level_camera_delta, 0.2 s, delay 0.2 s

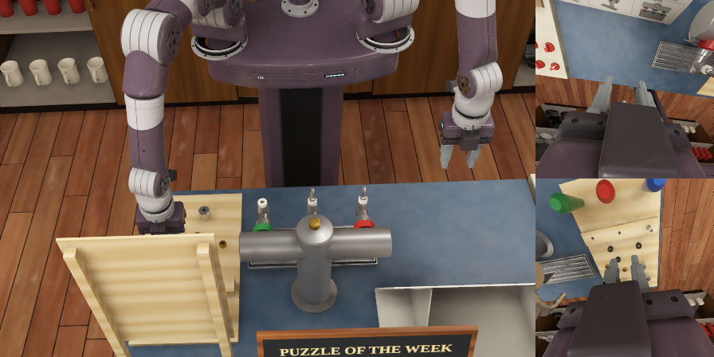R -273 1144 786, 1 100 2, -100 1 0, 24. L 348 1009 883, 0 100 1, -100 0 1, 44. Base. Camera 1326, -4 76 64, 100 5 0

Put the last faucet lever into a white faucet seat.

R435564487499500501500 L500500500500500500500 B500500500
